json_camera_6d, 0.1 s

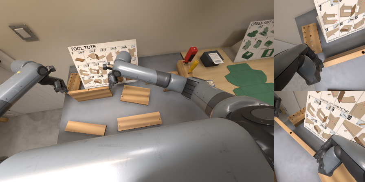R -163 -26 669, -18 90 41, -45 -44 78, 0, tips 23 44 80, 24 48 124, 6 44 75, -13 40 67. L -436 14 641, 35 82 44, 27 36 -89, 0, tips 24 -44 81, 24 -48 124, 6 -44 75, -13 -40 67. Base. Head -9 62. Camera 699, 0 -46 -89
{"right": {"position": [-0.163, -0.026, 0.669], "rotation": [-0.877, 0.044, -0.479, -0.447, -0.441, 0.778], "gripper": 0.000, "thumb": [0.023, 0.044, 0.080], "index": [0.024, 0.048, 0.124], "middle": [0.006, 0.044, 0.075], "ring": [-0.013, 0.040, 0.067]}, "left": {"position": [-0.436, 0.014, 0.641], "rotation": [0.895, -0.436, 0.098, 0.273, 0.360, -0.892], "gripper": 0.000, "thumb": [0.024, -0.044, 0.081], "index": [0.024, -0.048, 0.124], "middle": [0.006, -0.044, 0.075], "ring": [-0.013, -0.040, 0.067]}, "base": [0.000, 0.000, 0.000], "head": [-0.159, 1.089]}

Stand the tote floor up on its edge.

{"right": {"position": [-0.165, -0.025, 0.669], "rotation": [-0.874, 0.042, -0.484, -0.451, -0.441, 0.776], "gripper": 0.000, "thumb": [0.024, 0.044, 0.080], "index": [0.024, 0.056, 0.127], "middle": [0.006, 0.044, 0.075], "ring": [-0.013, 0.040, 0.067]}, "left": {"position": [-0.433, 0.013, 0.642], "rotation": [0.894, -0.440, 0.089, 0.267, 0.362, -0.893], "gripper": 0.000, "thumb": [0.024, -0.044, 0.080], "index": [0.024, -0.046, 0.124], "middle": [0.006, -0.043, 0.075], "ring": [-0.013, -0.040, 0.067]}, "base": [0.000, 0.000, 0.000], "head": [-0.159, 1.089]}
